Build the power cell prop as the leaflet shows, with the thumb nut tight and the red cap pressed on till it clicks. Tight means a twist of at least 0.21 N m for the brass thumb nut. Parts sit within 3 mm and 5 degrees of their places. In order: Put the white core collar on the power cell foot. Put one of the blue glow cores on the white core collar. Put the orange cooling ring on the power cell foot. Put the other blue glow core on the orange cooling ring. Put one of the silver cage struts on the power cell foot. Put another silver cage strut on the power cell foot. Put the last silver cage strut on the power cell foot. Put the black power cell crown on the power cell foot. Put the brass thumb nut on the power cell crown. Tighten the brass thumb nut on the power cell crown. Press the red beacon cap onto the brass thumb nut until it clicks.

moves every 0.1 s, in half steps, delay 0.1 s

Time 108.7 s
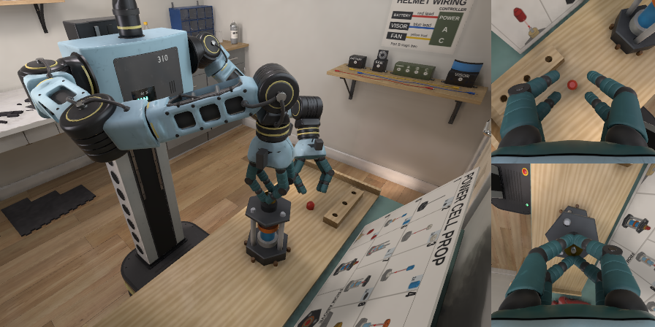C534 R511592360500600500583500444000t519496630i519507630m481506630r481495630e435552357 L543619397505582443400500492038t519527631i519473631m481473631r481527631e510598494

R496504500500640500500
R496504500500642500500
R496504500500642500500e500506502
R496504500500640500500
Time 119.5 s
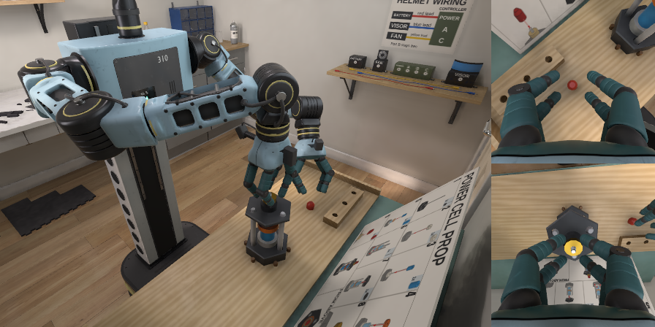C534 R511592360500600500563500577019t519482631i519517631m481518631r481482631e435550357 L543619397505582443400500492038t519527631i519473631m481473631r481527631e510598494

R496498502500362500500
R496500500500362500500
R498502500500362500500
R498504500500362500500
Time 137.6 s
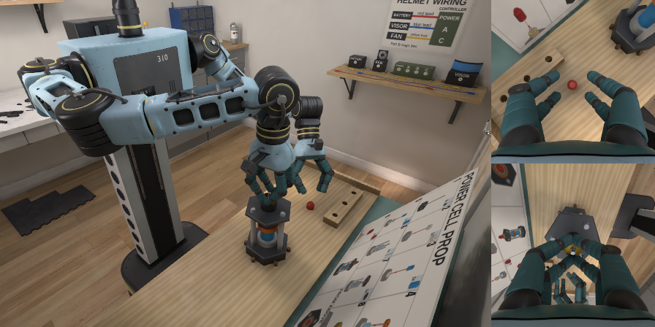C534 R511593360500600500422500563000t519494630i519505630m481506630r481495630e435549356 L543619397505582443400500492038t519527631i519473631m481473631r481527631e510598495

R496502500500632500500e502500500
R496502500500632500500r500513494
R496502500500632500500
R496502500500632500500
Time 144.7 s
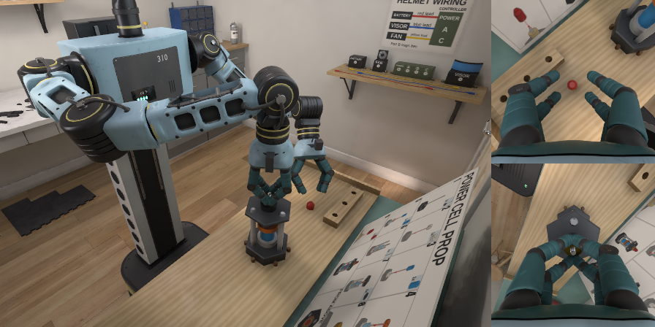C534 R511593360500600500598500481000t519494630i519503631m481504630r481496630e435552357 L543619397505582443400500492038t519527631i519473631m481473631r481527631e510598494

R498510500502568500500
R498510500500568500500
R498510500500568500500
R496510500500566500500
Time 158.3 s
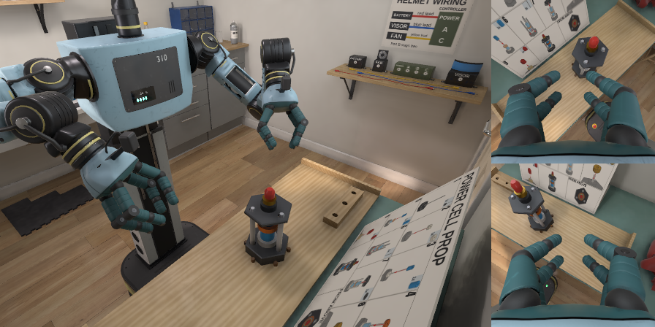C534 R461581335566574486479500402030t519477631i519523631m481523631r481477631e349549347 L521579393506576435400500491036t519526631i519474631m481474631r481526631e514592482

L536508595
L526516570
L516516544
L508512521
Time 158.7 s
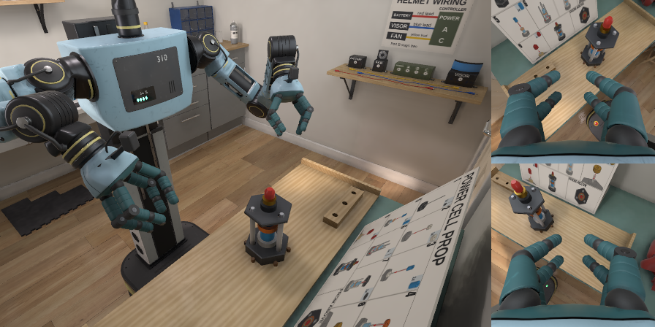C534 R461581336566574486479500402030t519477631i519523631m481523631r481477631e349550347 L528580410508574433401499487036t519526631i519474631m481474631r481526631e513595497

hold
hold
hold
hold
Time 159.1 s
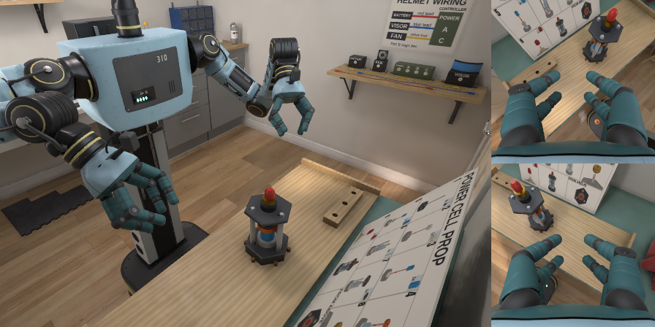C534 R461581335566574486479500402030t519477631i519523631m481523631r481477631e349550347 L529581412508574434401499487036t519526631i519474631m481474631r481526631e512596499

hold
hold
hold
hold
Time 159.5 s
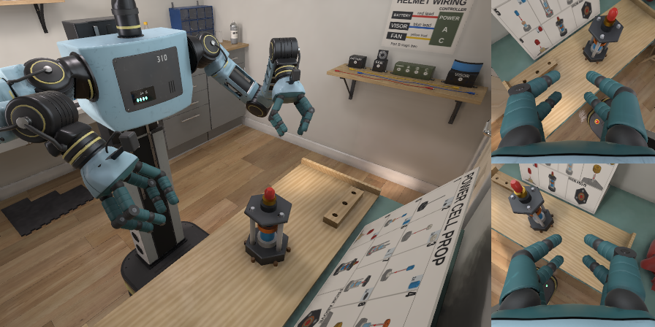C534 R461581335566574486479500402030t519477631i519523631m481523631r481477631e349550347 L529581412508574434401499487036t519526631i519474631m481474631r481526631e512596499

hold
hold
hold
hold
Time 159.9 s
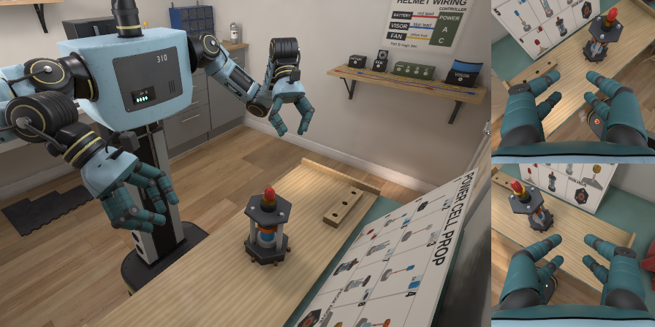C534 R461581335566574486479500402030t519477631i519523631m481523631r481477631e349550347 L529581412508574434401499487036t519526631i519474631m481474631r481526631e512596499

done
